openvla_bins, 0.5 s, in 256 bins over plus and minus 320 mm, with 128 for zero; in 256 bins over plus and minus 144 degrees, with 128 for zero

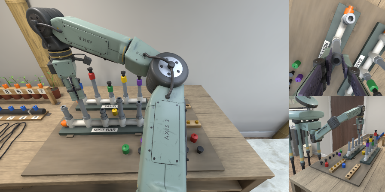R -270 -9 479, 0 81 58, -41 -53 74, 18. Base. Head 0 35. Camera 488, 0 -81 -58

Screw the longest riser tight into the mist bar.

128 128 128 128 128 128 66 128 128 128 128 128
